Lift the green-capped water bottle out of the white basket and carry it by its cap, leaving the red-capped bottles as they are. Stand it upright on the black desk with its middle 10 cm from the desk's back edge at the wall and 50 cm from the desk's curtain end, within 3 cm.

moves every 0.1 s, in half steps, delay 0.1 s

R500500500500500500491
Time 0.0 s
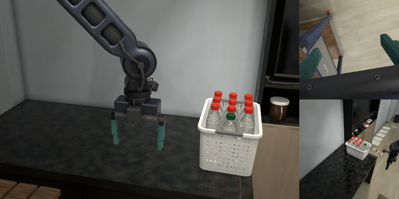C522 R498605437500600500597500476110e409461420

R506500507
R517500516500500500483
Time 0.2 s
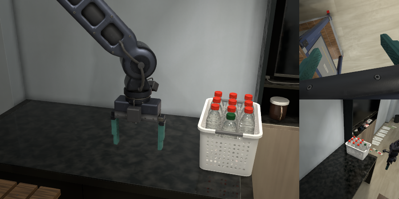C522 R498605437500600500597500476110e409461420

R539500536
R561500556500500500491
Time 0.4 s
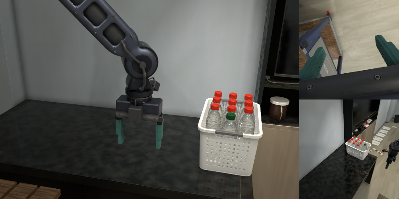C522 R501605439500600500597500476093e411461421

R583500576
R595500590500500500492
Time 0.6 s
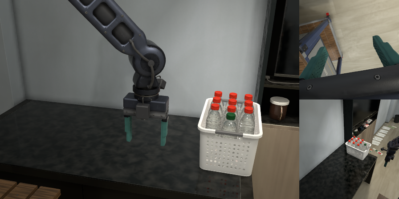C522 R505605443500600500597500476084e413462422

R602500597
R605500601500500500492
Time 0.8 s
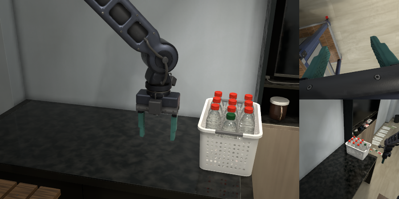C522 R516605453500600500597500476076e424465427

R606502599
R606502599501500498491
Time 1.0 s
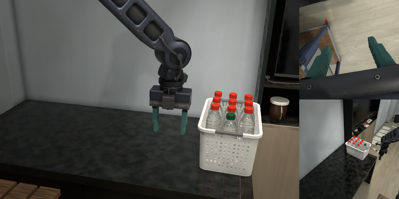C522 R525605462499600500597500476068e432469431

R606502599
R606502599501500498495
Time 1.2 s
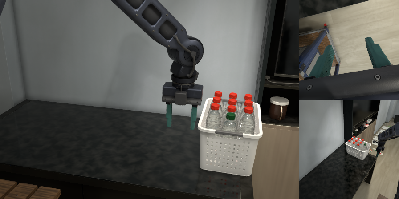C522 R532606468500600500597500476059e436470434

R606502599
R606502599
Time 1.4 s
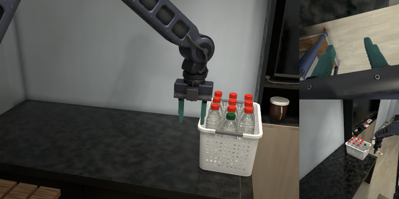C522 R541606476500600500597500476054e443475438

R606502599
R605504601
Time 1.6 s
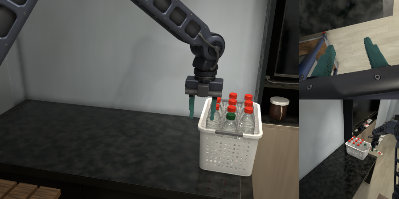C522 R552606487500600500597500476054e454482445

R606504599
R606506599
